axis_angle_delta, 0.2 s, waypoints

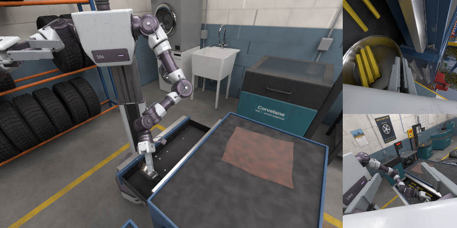R 472 -67 670, -23 97 -9, 97 23 -6, 104. L 564 170 149, 75 11 -65, 66 -19 73, 4. Camera 998 252 768, -82 4 -58, 8 100 -4

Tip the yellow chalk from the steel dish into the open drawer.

right position: 0.0 0.0 0.0
left position: -1.0 1.0 0.7; rotation: -0.72 -0.70 0.00 7.8; gripper: 0.0
